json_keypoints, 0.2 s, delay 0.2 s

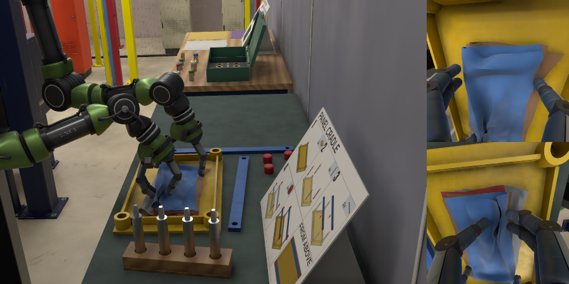R 445 -67 61, 0 0 -100, -100 -3 0, 24, tips 0 -21 146, 12 20 146, -12 20 146. L 475 96 47, -23 2 -97, 97 -5 -23, 111, tips 0 65 145, 12 -63 147, -12 -64 147. Base. Camera 671 -1145 668, -7 91 -40, 100 6 -4
{"right": {"points": [445.0, -67.0, 180.9, 467.1, -66.7, 61.0, 423.5, -68.0, 60.9], "thumb": [0.0, -20.7, 145.5], "index": [11.5, 19.9, 146.4], "middle": [-11.5, 20.1, 146.3]}, "left": {"points": [502.1, 94.1, 163.3, 538.3, 92.6, 31.4, 410.9, 99.7, 61.6], "thumb": [0.0, 64.7, 145.3], "index": [11.5, -63.4, 147.1], "middle": [-11.5, -63.6, 146.9]}, "base": [0.0, 0.0, 0.000]}

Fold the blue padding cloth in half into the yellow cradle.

{"right": {"points": [441.5, -73.2, 183.1, 458.5, -73.1, 63.1, 424.8, -74.1, 63.1], "thumb": [0.0, -15.5, 145.2], "index": [11.5, 14.8, 146.2], "middle": [-11.5, 14.9, 146.1]}, "left": {"points": [502.1, 94.2, 163.3, 538.3, 92.6, 31.4, 410.7, 99.7, 61.6], "index": [11.5, -63.7, 147.0], "middle": [-11.5, -63.9, 146.9]}}
